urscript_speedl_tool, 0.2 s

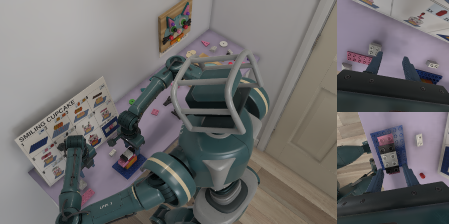R -147 1231 709, 0 100 0, -78 0 63, 47. L -334 1263 627, 0 100 -1, 57 0 82, 50. Base. Camera 1322, 0 81 59, 100 0 0

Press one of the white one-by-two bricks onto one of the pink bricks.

speedl(in_tool([-0.049, 0.001, -0.028, -0.04, 0.03, 0.18]), a=5) # right
rq_move(145) # right
speedl(in_tool([0.000, 0.000, 0.000, 0.00, 0.00, 0.00]), a=5) # left
rq_move(138) # left
set_base([0.000, 0.000, 0.00])
